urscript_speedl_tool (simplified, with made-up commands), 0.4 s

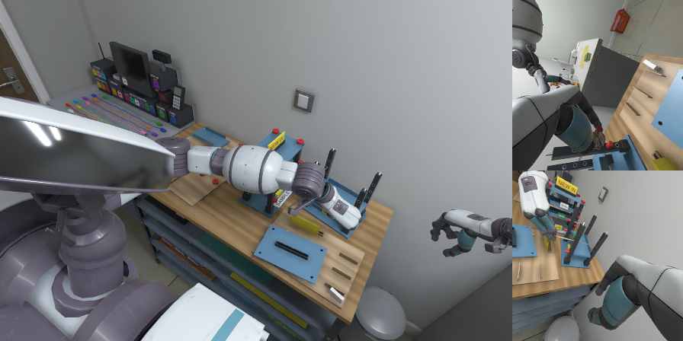R 598 685 456, -1 100 1, -20 -1 98, 16, tips 22 32 153, 23 84 155, 9 54 92. L 338 724 563, 39 81 45, -76 0 65, 1, tips 22 -43 153, 25 -72 155, 9 -55 79. Base. Camera 890, 3 67 74, 100 -5 0

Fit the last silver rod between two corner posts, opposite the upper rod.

right: speedl(in_tool([0.000, 0.000, 0.000, 0.00, 0.00, 0.00]), a=5)
right: rq_move(220)
right: set_thumb([0.000, 0.000, 0.000])
right: set_index([0.000, 0.000, 0.000])
right: set_middle([0.000, 0.000, 0.000])
left: speedl(in_tool([-0.057, -0.003, 0.043, 0.00, 0.00, 0.00]), a=5)
left: rq_move(255)
left: set_thumb([0.000, 0.000, 0.000])
left: set_index([0.000, 0.000, 0.000])
left: set_middle([0.000, 0.000, 0.000])
set_base([0.000, 0.000, 0.000])
